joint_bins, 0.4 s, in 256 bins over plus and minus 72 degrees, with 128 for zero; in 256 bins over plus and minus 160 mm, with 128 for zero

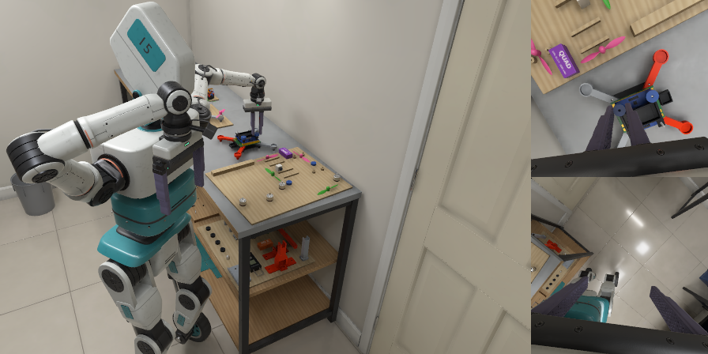R joints 155 42 -113 106 -39 102 -121, 318 -194 403, 0 0 -100, 0 -100 0, 128. L joints 72 127 -97 69 -72 74 -109, 18 764 87, 0 0 -100, -75 -66 0, 24. Torso joints 395. Base. Camera 881 -875 1020, -37 75 -54, 89 46 3

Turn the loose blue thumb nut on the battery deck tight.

128 128 128 128 128 128 128 255 132 128 127 127 125 129 112 0 128 128 128 128
